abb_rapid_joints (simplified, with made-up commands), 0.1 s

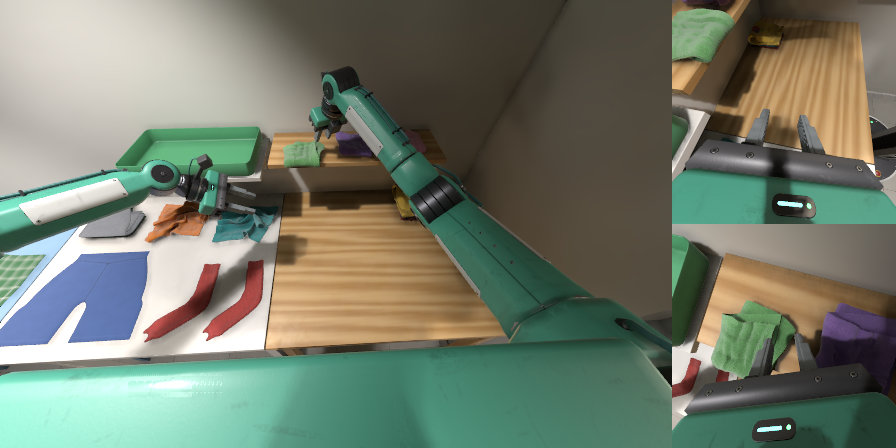R joints 69 1 -41 57 40 -84 9, 828 7 386, 42 25 -87, 47 -88 -3, 32. L joints 80 64 -95 105 124 -41 -72, 589 222 321, 19 -75 -63, -98 -9 -19, 42. Torso joints 808. Base. Head -3 52. Camera 133 -1 792, 62 -3 -79, -5 -100 0
T_ROB_R: MoveAbsJ [69.0,0.7,-41.2,57.2,39.6,-84.0,8.7], v10, fine, tool0;
T_ROB_R: g_MoveTo 31.9;
T_ROB_L: MoveAbsJ [80.3,64.0,-94.6,104.6,124.2,-40.8,-71.6], v10, fine, tool0;
T_ROB_L: g_MoveTo 42.2;
Set_torso [807.6];
Set_base [0.0,0.0,0.0];
Set_head [-2.9,51.6];

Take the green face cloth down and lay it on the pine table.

T_ROB_R: MoveAbsJ [70.3,-0.9,-40.8,51.3,39.5,-81.7,7.9], v300, fine, tool0;
T_ROB_L: MoveAbsJ [78.2,64.0,-92.7,102.4,129.8,-44.7,-75.8], v100, fine, tool0;
T_ROB_L: g_MoveTo 39.2;
Set_base [0.1,0.0,0.0];
